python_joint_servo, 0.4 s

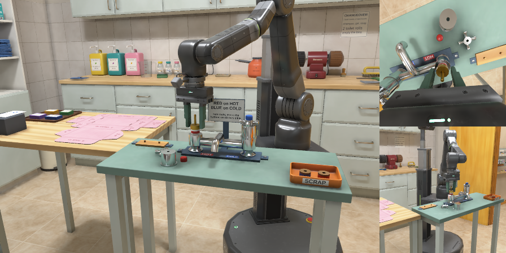R joints 54 31 77 0 72 -16, 306 -448 918, 0 0 -100, -61 -79 0, 40. Torso joints 328. Camera 1239 -562 1175, -96 10 -27, 11 99 -3
arm.servo_j([0.941, 0.542, 1.345, 0.003, 1.253, -0.287])
arm.gripper.move(0.040)
torso.move(0.328)

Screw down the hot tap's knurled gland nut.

arm.servo_j([0.940, 0.545, 1.341, 0.002, 1.259, -1.210])
